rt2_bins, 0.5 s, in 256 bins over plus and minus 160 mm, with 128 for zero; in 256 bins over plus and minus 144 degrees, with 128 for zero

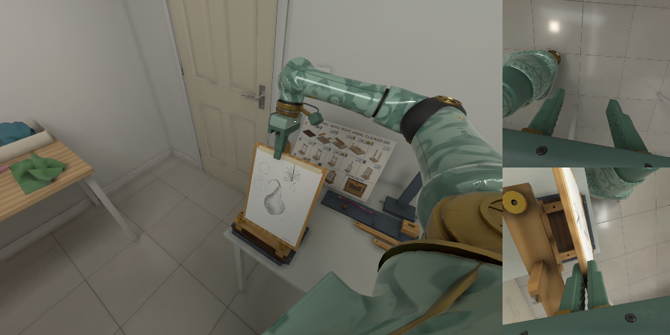R 436 -384 395, -10 23 -97, -34 91 25, 5. L 354 401 368, -1 0 -100, 98 18 -1, 54. Base. Head -35 42. Camera 98 -48 767, 61 -43 -67, -57 -82 0

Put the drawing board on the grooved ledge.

0 155 116 116 128 128 127 255 128 128 128 128 128 128 129 128 128 128 128 128
